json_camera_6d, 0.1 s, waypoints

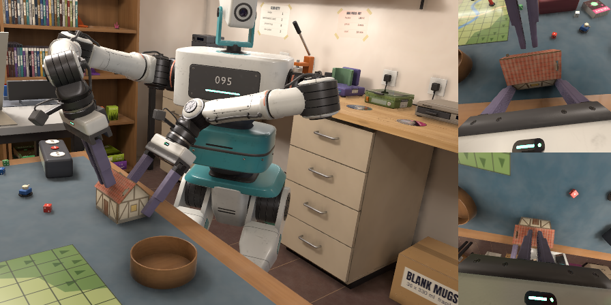R -269 59 979, 18 85 50, -66 -28 70, 13. L -220 115 1048, -56 81 -18, -65 -30 69, 102. Base. Camera 459, 8 -95 -30
{"right": {"position": [-0.269, 0.059, 0.979], "rotation": [-0.733, 0.454, -0.507, -0.657, -0.279, 0.700], "gripper": 0.013}, "left": {"position": [-0.220, 0.115, 1.048], "rotation": [-0.510, -0.502, -0.698, -0.654, -0.301, 0.694], "gripper": 0.102}, "base": [0.000, 0.000, 0.000]}

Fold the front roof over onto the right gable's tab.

{"right": {"position": [-0.272, 0.055, 0.976], "rotation": [-0.734, 0.448, -0.511, -0.657, -0.277, 0.701], "gripper": 0.013}, "left": {"position": [-0.220, 0.115, 1.049], "rotation": [-0.509, -0.507, -0.696, -0.654, -0.297, 0.695], "gripper": 0.100}, "base": [0.000, 0.000, 0.000]}
